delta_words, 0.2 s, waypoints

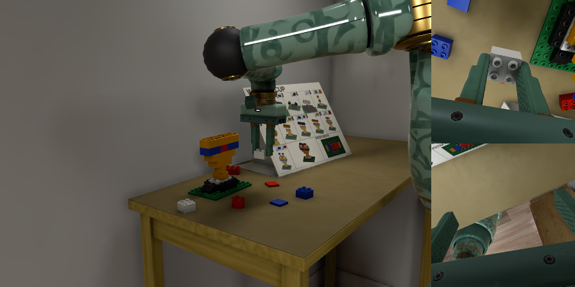R 535 -54 1380, 0 100 0, 81 0 58, 110. L 117 217 993, -1 100 0, -76 -1 65, 30. Base. Camera 1134, 0 19 98, 100 2 0

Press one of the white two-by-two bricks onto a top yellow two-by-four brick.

R right 0 L left 20 up 40 away 10 tipaway 0 close 10 B500500500
